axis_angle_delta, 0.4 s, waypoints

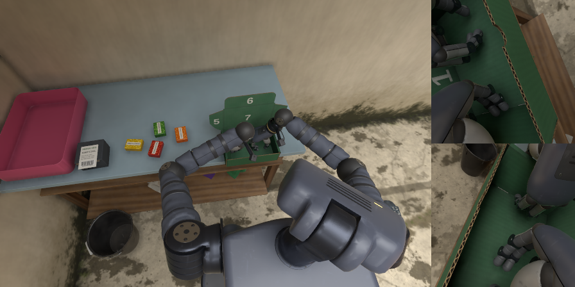R 536 -68 21, -2 -22 -98, 11 97 -22, 22, tips 15 28 125, 24 65 125, 7 66 125, -10 40 66, -21 39 60. L 512 94 46, 2 68 -74, -47 66 59, 63, tips 15 -8 124, 24 -85 125, 7 -86 126, -10 -40 66, -21 -39 60. Base. Camera -15 152 972, 52 -1 -85, -5 -100 -2

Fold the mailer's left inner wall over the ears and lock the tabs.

right position: -0.2 -0.6 -2.1; rotation: -0.81 0.58 -0.05 2.2; gripper: 3.6; thumb: 0.0 0.0 0.0; index: 0.4 2.4 0.2; middle: 0.0 0.3 0.2; ring: 0.0 0.0 -0.1; little: 0.0 0.0 0.0
left position: 0.1 0.8 -0.2; rotation: 0.25 -0.31 0.92 14.0; gripper: 6.2; thumb: 0.0 0.0 0.0; middle: 0.0 0.2 0.0; ring: 0.0 0.0 -0.1; little: 0.0 0.0 0.0
base: 0.0 0.0 0.0
